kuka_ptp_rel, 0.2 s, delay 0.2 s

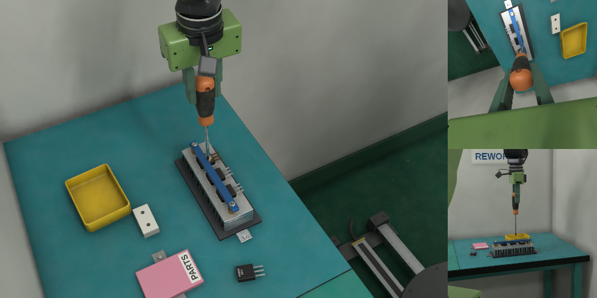R joints 1 26 110 0 44 55, 757 -11 242, 0 0 -100, 83 55 0, 31. Torso joints 599. Base. Camera 625 533 769, 12 -64 -76, -99 -17 -1

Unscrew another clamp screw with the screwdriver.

PTP_REL {A1 0.50, A2 0.24, A3 -0.48, A4 -0.02, A5 0.22, A6 13.39}
GRIP(0.0)
